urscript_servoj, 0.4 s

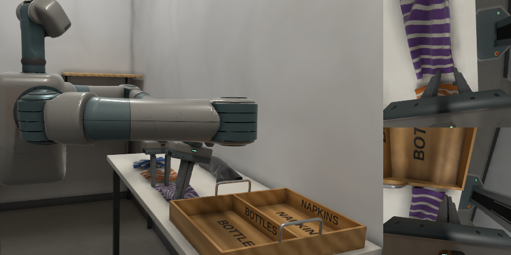R joints 93 35 -96 119 -77 86 -8, 454 -130 56, -23 0 -97, -97 0 23, 2. L joints 90 37 -98 124 85 -83 -2, 481 135 14, 0 -1 -100, -100 0 0, 41. Torso joints 606. Base. Camera 49 -1138 445, 39 91 -16, 92 -39 4
servoj([1.6275, 0.6125, -1.6830, 2.0694, -1.3425, 1.5078, -0.1388]) # right
rq_move(251) # right
servoj([1.5658, 0.6382, -1.7125, 2.1620, 1.4894, -1.4474, -0.0391]) # left
rq_move(174) # left
set_torso([0.606])
set_base([0.000, 0.000, 0.0000])

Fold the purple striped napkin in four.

servoj([1.6024, 0.6199, -1.7054, 2.1074, -1.4355, 1.4786, -0.1039]) # right
rq_move(255) # right
servoj([1.5640, 0.6381, -1.7146, 2.1583, 1.4890, -1.4484, -0.0388]) # left
set_base([0.000, 0.000, 0.0001])
